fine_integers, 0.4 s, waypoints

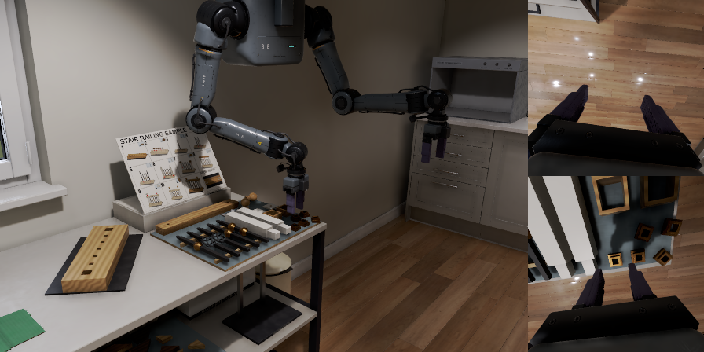R 236 -54 95, 0 0 -100, -12 99 0, 44. L 550 331 284, 0 0 -100, 0 100 0, 94. Camera 1301 -1176 698, -71 64 -30, 67 74 0
23616,-5367,9491,1924,-31334,-56,4403,55019,33144,28393,-3,-31411,-1,9400

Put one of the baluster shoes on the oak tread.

23607,-5357,8651,1929,-31337,-64,4403,55017,33141,27525,-2,-31417,-1,9400
